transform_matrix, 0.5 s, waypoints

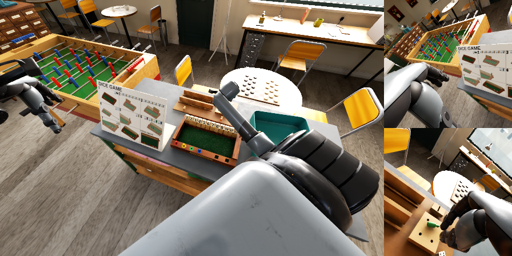R 514 -555 113, 4 -4 -100, 55 -84 6, 0, tips 17 37 123, 24 53 124, 6 43 74, -13 40 66. L 517 123 437, 0 0 -100, -100 0 0, 96, tips 17 13 122, 29 -106 123, 6 -107 125, -18 -107 121. Base. Head -34 54. Camera 111 -41 707, 49 -33 -81, -56 -83 0
right matrix: 0.837 0.546 0.041 0.514 0.547 -0.836 -0.044 -0.555 0.010 0.060 -0.998 0.113; gripper: 0.000; thumb: 0.017 0.037 0.123; index: 0.024 0.053 0.124; middle: 0.006 0.043 0.074; ring: -0.013 0.040 0.066
left matrix: 0.000 -1.000 -0.001 0.517 -1.000 0.000 0.000 0.123 0.000 0.001 -1.000 0.437; gripper: 0.096; thumb: 0.017 0.013 0.122; index: 0.029 -0.106 0.123; middle: 0.006 -0.107 0.125; ring: -0.018 -0.107 0.121
base: 0.000 0.000 0.000
head: -0.594 0.943

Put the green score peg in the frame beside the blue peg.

right matrix: 0.809 0.587 -0.025 0.520 0.582 -0.806 -0.111 -0.560 -0.086 0.075 -0.993 0.118; gripper: 0.009; thumb: 0.017 0.027 0.124; index: 0.025 0.065 0.125
left matrix: 0.001 -1.000 0.000 0.516 -1.000 -0.001 0.000 0.123 0.000 0.000 -1.000 0.437
